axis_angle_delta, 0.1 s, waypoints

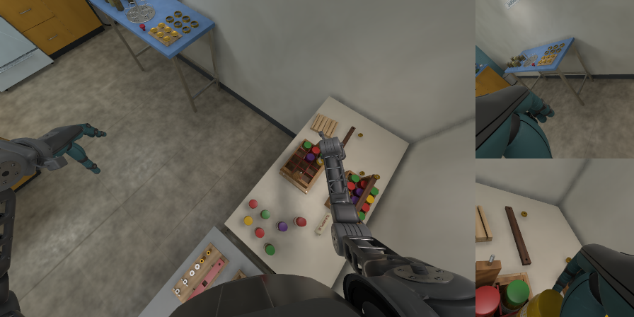R 420 -546 970, 0 1 -100, -9 -100 -1, 24, tips 15 19 124, 15 71 125, 6 45 63, -10 43 56. L 460 363 1350, 0 0 -100, -100 0 0, 96, tips 15 12 123, 21 -106 124, 4 -106 125, -13 -107 122. Base. Camera 213 -9 1782, 33 -6 -94, -18 -98 0

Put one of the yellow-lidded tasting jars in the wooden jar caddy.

right position: 0.0 0.1 -0.3; rotation: -0.65 -0.29 0.70 0.4; gripper: 0.9; thumb: 0.2 2.6 -0.7; index: 0.3 -2.5 -0.8; middle: 0.0 -0.1 0.1; ring: 0.0 0.0 0.0
left position: 0.0 0.0 0.0
base: 0.0 0.0 0.0
